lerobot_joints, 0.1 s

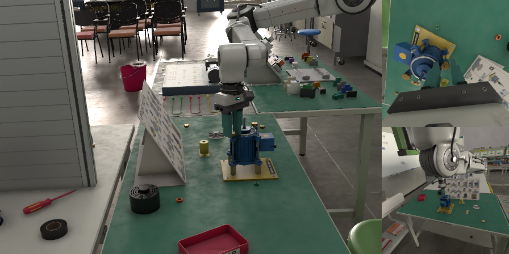R joints 30 79 -106 121 72 -83 148, 739 179 889, 0 0 -100, 81 59 0, 28. Torso joints 449. Base. Camera 865 1383 1369, 0 -93 -36, -100 2 -5
{"j1.pos": 30.3, "j2.pos": 78.5, "j3.pos": -106.0, "j4.pos": 121.3, "j5.pos": 71.8, "j6.pos": -82.7, "j7.pos": 147.7, "grip.pos": 29, "t1.pos": 449.3, "forward.pos": 0.0, "left.pos": 0.0, "turn_left.pos": 0.0}

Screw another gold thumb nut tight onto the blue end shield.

{"j1.pos": 30.2, "j2.pos": 79.1, "j3.pos": -106.4, "j4.pos": 121.4, "j5.pos": 72.0, "j6.pos": -82.0, "j7.pos": 141.5, "grip.pos": 35, "t1.pos": 449.3, "forward.pos": 0.0, "left.pos": 0.0, "turn_left.pos": 0.0}
